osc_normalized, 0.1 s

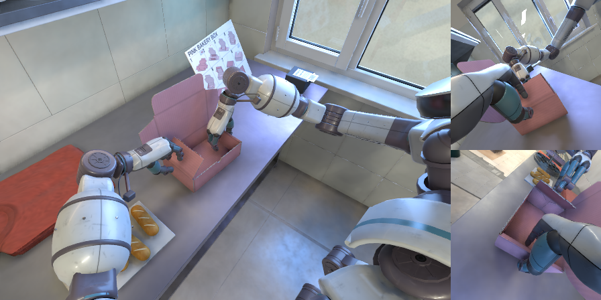R 731 8 28, 2 -15 -99, -8 99 -15, 26, tips 22 26 153, 22 91 155, 9 54 93. L 714 241 104, 4 -51 -86, -6 86 -51, 15, tips 21 -32 153, 23 -80 153, 9 -55 93. Camera 238 505 738, 47 -49 -73, -69 -72 4

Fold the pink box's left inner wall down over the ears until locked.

[0.000, -0.002, 0.000, 0.000, 0.000, 0.000, 0.34, 0.000, 0.000, 0.000, 0.000, 0.000, 0.000, 0.000, 0.000, 0.000, 0.002, -0.030, -0.026, 0.032, 0.001, -0.001, 0.70, 0.000, 0.000, 0.000, 0.000, 0.000, 0.000, 0.000, 0.000, 0.000]
